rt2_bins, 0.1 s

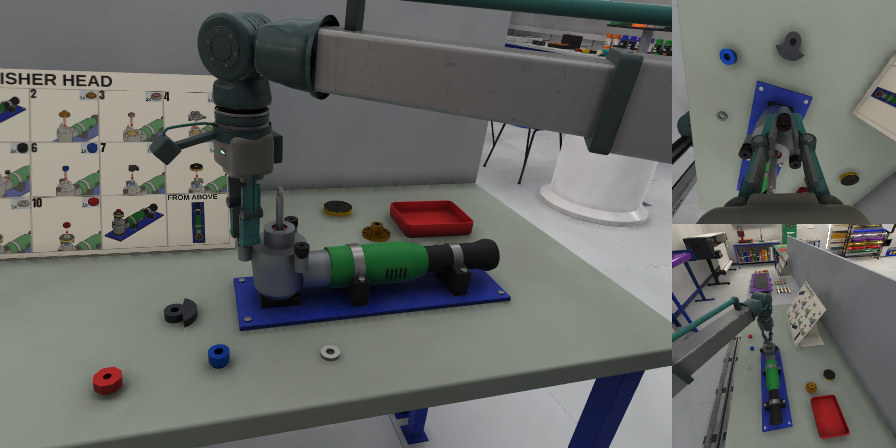R 808 -562 119, 0 0 -100, 34 -94 0, 18. Base. Camera 846 -5 403, -25 -86 -44, -97 25 7

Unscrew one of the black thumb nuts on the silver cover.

0 128 128 128 128 128 133 180 128 128 128
